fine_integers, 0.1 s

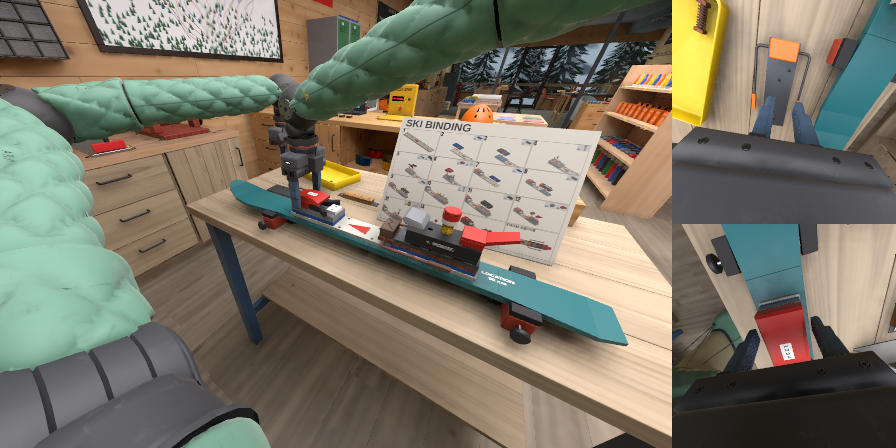R 537 402 959, 0 0 -100, 100 0 0, 72. L 666 574 976, 0 0 -100, -100 0 0, 25. Base. Camera 134 56 1222, 70 45 -55, 54 -84 0
53653,40159,95930,22239,22182,-4,7198,66605,57440,97620,-22217,22148,-40,2547,0,0,0

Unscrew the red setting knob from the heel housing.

53740,40145,96855,22228,22183,-12,7198,66622,57449,97598,-22220,22150,-40,2547,-8,-1,0
